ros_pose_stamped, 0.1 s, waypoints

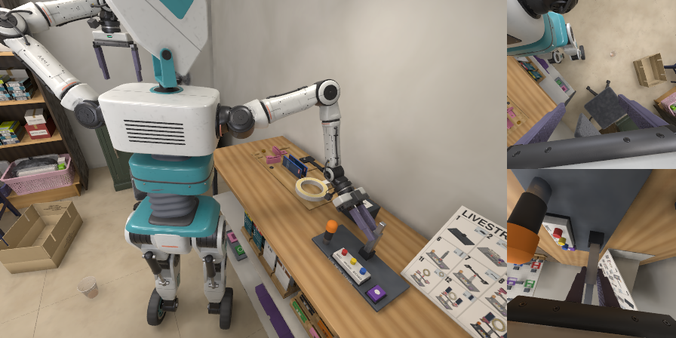R -132 -725 118, -76 -46 -46, 52 -85 -1, 24. L 338 282 472, 0 0 -100, 0 100 0, 128. Base. Camera -663 -282 720, 83 -1 -56, 2 -100 6
right_pose: {position: {x: -0.1315, y: -0.7253, z: 0.1179}, orientation: {x: 0.821, y: 0.232, z: -0.503, w: 0.138}}
right_gripper: {position: 0.0244}
left_pose: {position: {x: 0.3384, y: 0.2823, z: 0.4721}, orientation: {x: 0.000, y: 1.000, z: 0.000, w: 0.000}}
left_gripper: {position: 0.1280}
base: {forward: 0.0000, left: 0.0000, turn_left: 0.000}

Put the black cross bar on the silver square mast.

right_pose: {position: {x: -0.1298, y: -0.7261, z: 0.1180}, orientation: {x: 0.820, y: 0.231, z: -0.505, w: 0.138}}
right_gripper: {position: 0.0332}
left_pose: {position: {x: 0.3386, y: 0.2823, z: 0.4720}, orientation: {x: 0.000, y: 1.000, z: 0.000, w: 0.000}}
